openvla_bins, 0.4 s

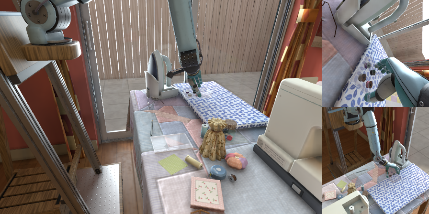R 183 -82 937, 44 79 43, -8 -44 89, 84, tips 15 -2 124, 21 97 125, 4 97 125, -12 91 122, -27 91 108. Camera 431, 1 -90 -44

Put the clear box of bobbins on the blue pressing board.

181 124 155 128 128 128 183 128 128 128 128 128 128 128 128 128 128 128 128 128 128 128
